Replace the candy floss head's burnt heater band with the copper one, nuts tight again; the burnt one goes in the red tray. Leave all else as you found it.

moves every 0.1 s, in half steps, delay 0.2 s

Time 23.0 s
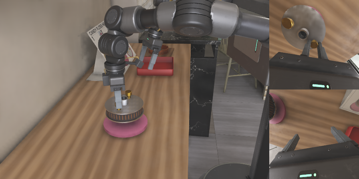C527 R508607522468594489468500595110e536523587 L481613442500600500514500401028e537532419

L501500498500504500500
L501500498500540500500
L500500500500588500500e506478506
L500500500500618500500
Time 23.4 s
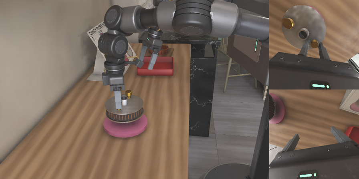C527 R508607522468594489468500595110e536523587 L481613442500600500495500400033e537532419

L500498500500624500500
L502500501500624500500e502492504
L500500500500624500500e500502500
L501502498500626500500e497504501
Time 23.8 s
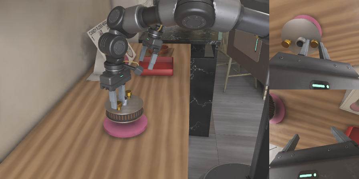C527 R508607522468594489468500595110e536523587 L481613442500600500426500432033e539527420

L501500498500626500500e498502499
L502500501500624500500e498504499
L500498500500624500500
L500500500500626500500e501496503
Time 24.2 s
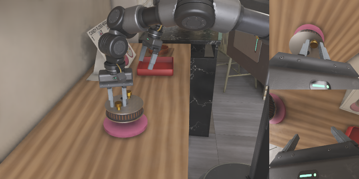C527 R508607522468594489468500595110e536523587 L481613442500600500404500526033e538528420

L500498500500624500500e500500500
L500500500500626500500e500500500
L500500500500626500500e500502500
L502500501500624500500e498504499
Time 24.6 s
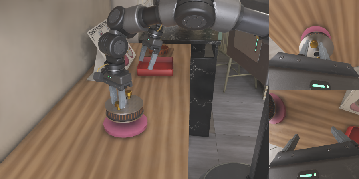C527 R508607522468594489468500595110e536523587 L481613442500600500451500587033e539528420

L500500500500624500500e498502499
L500500500500626500500e500500500
L500500500501628498500e501500503
L500500500501626498500e502498501
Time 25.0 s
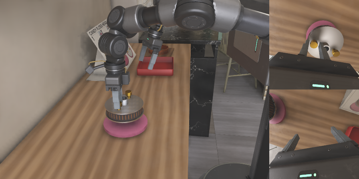C527 R508607522468594489468500595110e536523587 L481613442500600500537500593033e538528420

L500498500500624500500e501498498
L503500499500624500500e499502497
L500500500500628500500e501500498
L500500500500626500500e501496503
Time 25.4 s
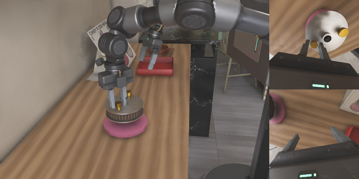C527 R508607522468594489468500595110e536523587 L481613442500600500596500529033e539528420

L500498500500622500467
L500498500501586498500
L500498500501538498500
hold
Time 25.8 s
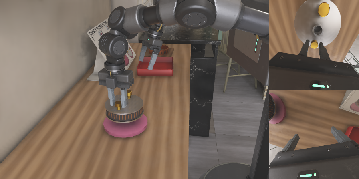C527 R508607522468594489468500595110e536523587 L481613442500600500587499451026e539526421

L500500500500496500500
L500500500500458500500
L500500500500410500500
L499500502500382500500
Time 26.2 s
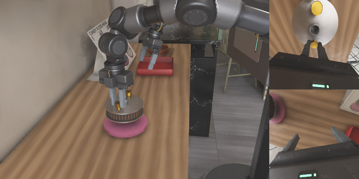C527 R508607522468594489468500595110e536523587 L481613442501600500594499465025e539526421

L499500502500376500500
L500500500499374502500
L500500500499374502500e496512495
L500500500500374500500e500498500
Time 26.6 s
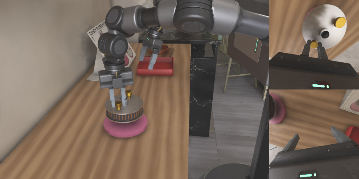C527 R508607522468594489468500595110e536523587 L481613442500600500591500541025e538531419

L500500500500376500500e501494503
L500500500499374502500e498498503
L500500500500374500500e498502499
L500500500498376499500e501500503
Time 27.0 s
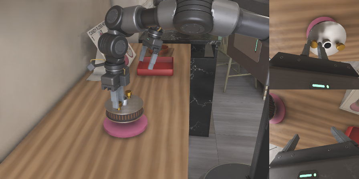C527 R508607522468594489468500595110e536523587 L481613442500600500513500599025e538531419

L500500500498374499500e500500504
L500500500498374499500e501502503
L500500500498374499500e501500503
L500500500498374499500e500500504
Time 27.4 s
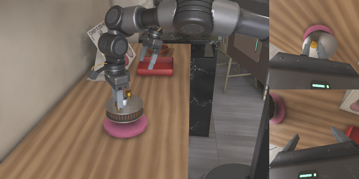C527 R508607522468594489468500595110e536523587 L481613442500600500440500580025e538531419

L500500500498374499500e500500504
L499500502498374499500e500504504
L499500502498374499500e500500507
L499500502498374499500e500498507
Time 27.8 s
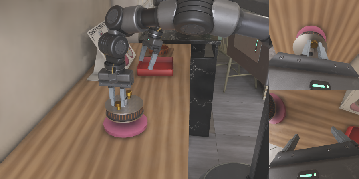C527 R508607522468594489468500595110e536523587 L481613442500600500400500491025e538531418

L499500502498374499500e502498504
L499500502500376500500e499502502
L499500502500374500500e499504502
L499500502500376500500e500504500
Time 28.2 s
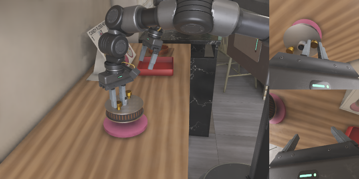C527 R508607522468594489468500595110e536523587 L481613442500600500436500423025e538531419

L499500502500378500500e502498501
L499500502500414500500
L499500502500462500500
hold
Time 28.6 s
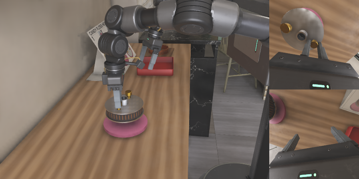C527 R508607522468594489468500595110e536523587 L481613442500600500510500401025e537531419

hold
L499500502500502500515
L499500502500502500509
hold
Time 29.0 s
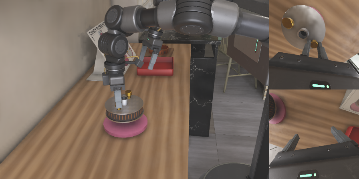C527 R508607522468594489468500595110e536523587 L481613442500600500514500401033e537532419

hold
L501500498500504500500
L501498498500540500500
L501498498500588500500
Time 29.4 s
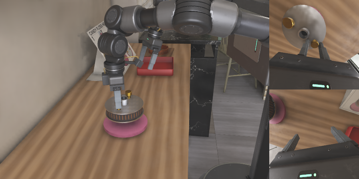C527 R508607522468594489468500595110e536523587 L481613442500600500510500400034e537532419

L502500501500616500500
L502500501501624498500
L500500500501626498500e505488503
L500498500500626500500e502496501
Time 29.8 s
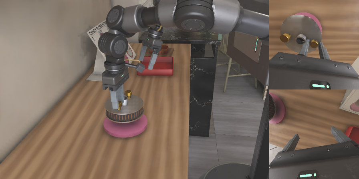C527 R508607522468594489468500595110e536523587 L481613442501600500443500418034e538528420

L500500500500626500500e501500498
L500500500500624500500e499504497
L500500500500624500500e499504497
L500500500500624500500e499504497
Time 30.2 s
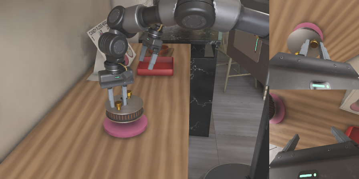C527 R508607522468594489468500595110e536522587 L481613442500600500400500493034e539528420

L500500500500626500500
L500500500500626500500e500498500
L500498500500626500500e500500500
L500500500501626498500e500502500
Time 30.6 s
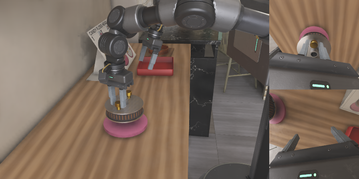C527 R508607522468594489468500595110e536522587 L481613442500600500432500574034e539527420

L500500500501628498500e503498499
L502500501500628500500e501500498
L500500500500624500500e501500498
L500500500500624500500e500500500
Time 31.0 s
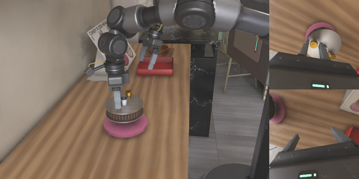C527 R508607522468594489468500595110e536523587 L481613442500600500527500596034e539528420

L500500500500626500500e499502497
L500500500500626500500e499504497
L500498500501624498500e502498501
L500500500501624498500e501500503
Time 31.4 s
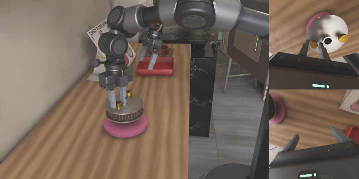C527 R508607522468594489468500595110e536522587 L481613442500600500587500549034e539528420

L500498500500628500500e502496501
L502500501500622500467
L501500498500586500500
L501500498500536500500
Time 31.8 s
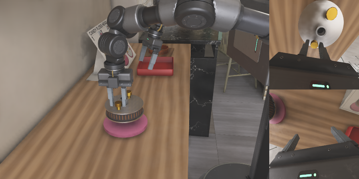C527 R508607522468594489468500595110e536523587 L481613442500600500593500463031e539527421

L498498499
L498498499500496500500
L498498499500460500500
L498498499500412500500
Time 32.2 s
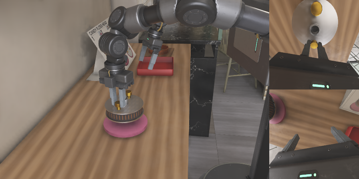C527 R508607522468594489468500595110e536523587 L481613442501600500586499449025e539526421

L498498499500380500500
L498498499500372500500
L500498500499372502500
L500498500499372502500e498508496
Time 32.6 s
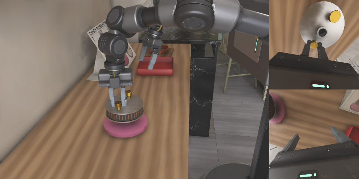C527 R508607522468594489468500595110e536523587 L481613442501600500596499529025e538530420

L500498500500372500500e501498498
L500498500499372502500e500498500
L500498500500376500500e499500502
L502498501500376500500e500500500
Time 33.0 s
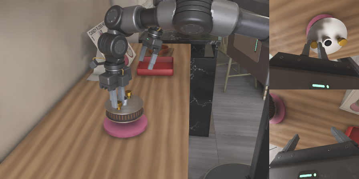C527 R508607522468594489468500595110e536522587 L481613442500600500545500589025e537531419

L502498501497376501500e502498501
L502498501498374499500e501498503
L502498501500376500500e499498502
L502498501498374499500e502500501
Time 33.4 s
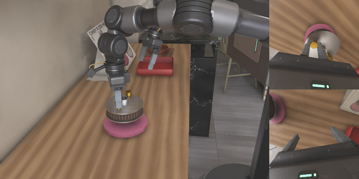C527 R507607522468594489468500595110e536522587 L481613442500600500459500591025e538531419

L502498501498374499500e501496506
L501498503500376500500e500496504
L501498503500374500500e498502503
L501498503498374499500e500502504
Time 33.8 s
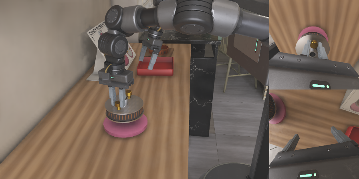C527 R508607522468594489468500595110e536523587 L481613442500600500401500514025e538531419

L501498503500374500500e498502503
L501498503500376500500e498498506
L499498502500376500500e500500504
L499498502500376500500e500500504
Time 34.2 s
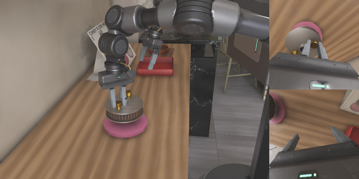C527 R508607522468594489468500595110e536523587 L481613442500600500428500431025e538531419

L499498502500374500500e500498504
L499498502500376500500e500500500
L499498502500414500500
L497498501500462500500
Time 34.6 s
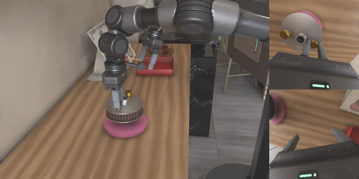C527 R508607522468594489468500595110e536522587 L481613442500600500506500400025e538531419

hold
hold
L500500500
hold
hold
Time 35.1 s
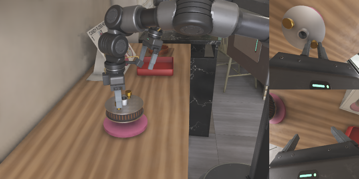C527 R508607522468594489468500595110e536523587 L481613442500600500514500401025e537532419

L500500500500500500500
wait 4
L500500500500500500515
L500500500500500500508
hold
hold
L500500500500506500500
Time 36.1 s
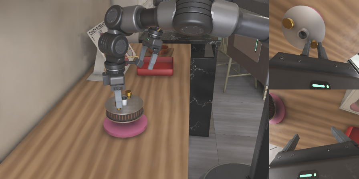C527 R508607522468594489468500595110e536523587 L481613442500600500514500401032e537532418

L500498500500546500500
L499498502500592500500
L499498502500618500500
L500498500500624500500
